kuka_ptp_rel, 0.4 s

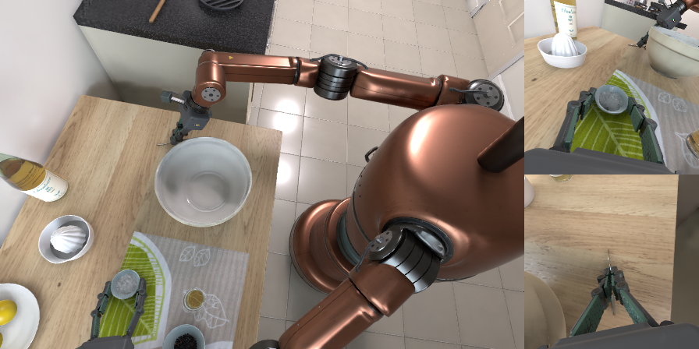R joints 101 1 -51 26 -109 64 -12, 783 272 28, 30 39 -87, 80 -60 1, 2. L joints 18 66 25 40 -66 95 -94, 572 674 25, 59 -65 -47, -74 -67 0, 69. Torso joints 191. Camera 372 490 782, 14 -36 -92, -79 -60 11

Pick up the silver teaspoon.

R: PTP_REL {A1 -4.82, A2 9.89, A3 -1.03, A4 22.75, A5 -4.78, A6 5.84, A7 16.11}
R: GRIP(0.0)
L: GRIP(63.5)
